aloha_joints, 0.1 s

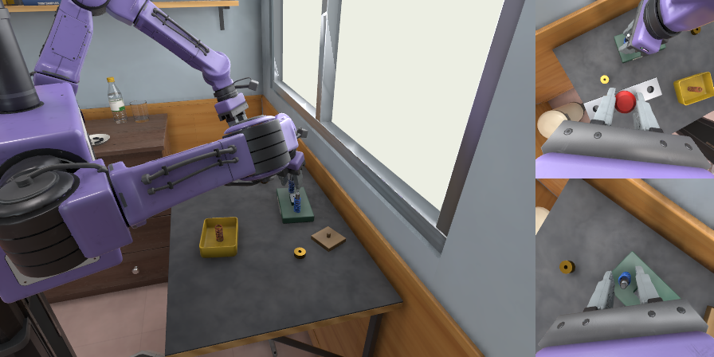R joints 96 1 66 62 78 62 17, 628 65 57, 33 18 -93, 48 -88 0, 38. L joints 154 12 8 107 16 -41 132, 532 181 186, 22 -30 -93, -82 -58 0, 33. Torso joints 716. Base. Camera 143 -639 558, 43 75 -50, 86 -50 -2
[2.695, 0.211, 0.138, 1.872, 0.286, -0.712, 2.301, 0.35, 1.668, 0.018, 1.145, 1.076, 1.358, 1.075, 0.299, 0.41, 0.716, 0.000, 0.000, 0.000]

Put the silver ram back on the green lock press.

[2.698, 0.211, 0.138, 1.874, 0.286, -0.712, 2.301, 0.24, 1.728, 0.034, 1.165, 1.105, 1.378, 1.126, 0.275, 0.41, 0.716, 0.000, 0.000, 0.000]
